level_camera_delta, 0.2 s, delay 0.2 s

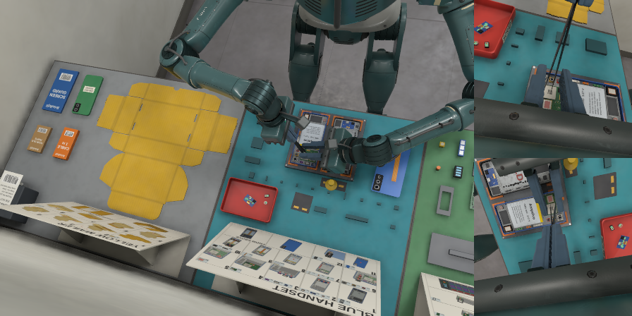R -67 1010 422, 25 96 -7, -28 0 -96, 1. L -34 1096 413, -83 50 25, 29 0 96, 19. Base. Camera 1178, -19 92 34, 98 20 0

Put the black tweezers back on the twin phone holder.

R500500500500500500499 L500501500500500500481 B500500500
